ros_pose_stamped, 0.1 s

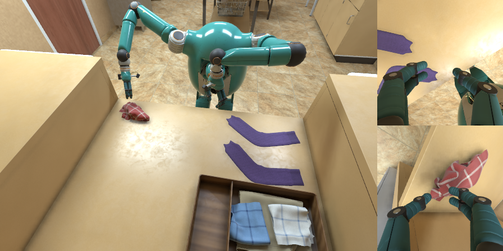R 302 -512 76, 49 9 -87, 70 54 46, 34, tips 0 -26 145, 12 25 147, -12 25 146. L 390 31 187, 9 0 -100, -64 -77 -6, 49, tips 0 34 145, 12 -33 147, -12 -33 147. Base. Camera 1127 88 878, -62 -17 -77, -21 98 -5
right_pose: {position: {x: 0.3020, y: -0.5120, z: 0.0759}, orientation: {x: 0.451, y: 0.854, z: 0.161, w: 0.203}}
right_gripper: {position: 0.0336}
right_thumb: {thumb_x: 0.0000, thumb_y: -0.0258, thumb_z: 0.1451}
right_index: {index_x: 0.0115, index_y: 0.0245, index_z: 0.1468}
right_middle: {middle_x: -0.0115, middle_y: 0.0253, middle_z: 0.1465}
left_pose: {position: {x: 0.3896, y: 0.0309, z: 0.1867}, orientation: {x: -0.939, y: 0.340, z: -0.043, w: 0.017}}
left_gripper: {position: 0.0492}
left_thumb: {thumb_x: 0.0000, thumb_y: 0.0336, thumb_z: 0.1453}
left_index: {index_x: 0.0115, index_y: -0.0327, index_z: 0.1466}
left_middle: {middle_x: -0.0115, middle_y: -0.0327, middle_z: 0.1468}
base: {forward: 0.0000, left: 0.0000, turn_left: 0.000}

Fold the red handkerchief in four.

right_pose: {position: {x: 0.3017, y: -0.5137, z: 0.0728}, orientation: {x: 0.483, y: 0.832, z: 0.177, w: 0.206}}
right_gripper: {position: 0.0335}
right_thumb: {thumb_x: 0.0000, thumb_y: -0.0257, thumb_z: 0.1452}
right_index: {index_x: 0.0115, index_y: 0.0248, index_z: 0.1469}
right_middle: {middle_x: -0.0115, middle_y: 0.0252, middle_z: 0.1465}
left_pose: {position: {x: 0.3896, y: 0.0308, z: 0.1866}, orientation: {x: -0.939, y: 0.340, z: -0.043, w: 0.017}}
left_gripper: {position: 0.0498}
left_thumb: {thumb_x: 0.0000, thumb_y: 0.0339, thumb_z: 0.1454}
left_middle: {middle_x: -0.0115, middle_y: -0.0325, middle_z: 0.1468}
